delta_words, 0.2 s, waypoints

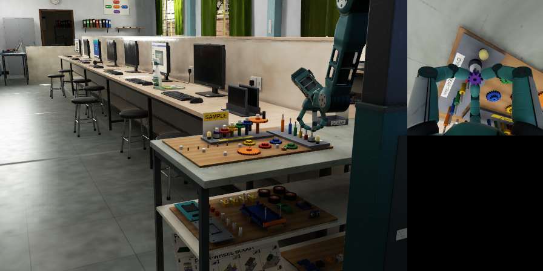R 461 401 1708, 0 100 0, -93 0 -37, 24, tips 0 -20 135, 18 10 135, -17 10 135. Base. Camera 1241, 0 24 97, 100 0 0

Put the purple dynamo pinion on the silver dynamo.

R down 1 tipaway 0 close 15t500503498i492496496m506497496 B500500500
